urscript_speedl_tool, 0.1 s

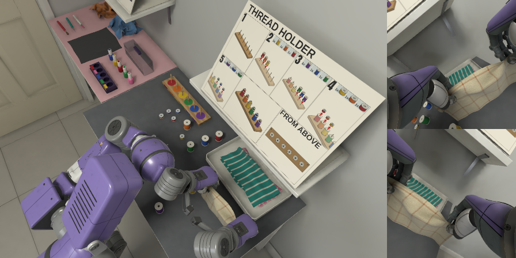R 144 918 243, 11 99 7, 83 -13 55, 0, tips 16 42 122, 21 56 124, 4 58 124, -12 54 122. L 51 918 380, 10 99 7, -82 12 -55, 0, tips 16 -42 122, 21 -56 125, 4 -56 124, -12 -52 122. Base. Camera 1081, 0 83 56, 100 0 0

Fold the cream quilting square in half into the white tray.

speedl(in_tool([-0.003, 0.044, -0.031, -0.07, -0.01, 0.01]), a=5) # right
rq_move(255) # right
set_thumb([0.000, 0.000, 0.000]) # right
set_index([0.000, 0.000, 0.000]) # right
set_middle([0.000, 0.000, 0.000]) # right
set_ring([0.000, 0.000, 0.000]) # right
speedl(in_tool([0.005, -0.047, -0.029, 0.06, -0.01, 0.00]), a=5) # left
rq_move(255) # left
set_thumb([0.000, 0.000, 0.000]) # left
set_index([0.000, 0.000, 0.000]) # left
set_middle([0.000, 0.000, 0.000]) # left
set_ring([0.000, 0.000, 0.000]) # left
set_base([0.000, 0.000, 0.00])
